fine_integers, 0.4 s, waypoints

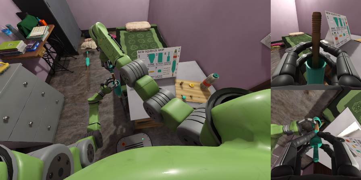R 639 52 1084, 0 -1 -100, 63 -78 1, 3, tips 19 -9 145, 18 10 145, -18 12 145, -18 -12 145. L 639 56 916, 70 -71 -4, -71 -70 0, 15, tips 18 15 146, 18 -15 145, -18 -15 145, -18 15 146. Base. Camera 101 -15 1598, 50 -12 -86, -23 -97 0
63917,5225,108375,29561,10396,22,298,1938,-867,14467,1842,1030,14497,-1842,1185,14500,-1842,-1164,14535,63862,5646,91572,17967,-7452,17263,1483,1847,1535,14583,1842,-1548,14544,-1842,-1522,14535,-1842,1507,14565,0,0,0

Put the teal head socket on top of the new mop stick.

64003,5228,108406,29534,10372,20,0,1838,225,13964,1842,-814,13602,-1842,-644,13657,-1842,846,13538,63928,5526,91673,17893,-7463,17351,58,1843,-2006,12254,1842,3105,11076,-1842,3118,11004,-1842,-3101,11162,8,-25,3
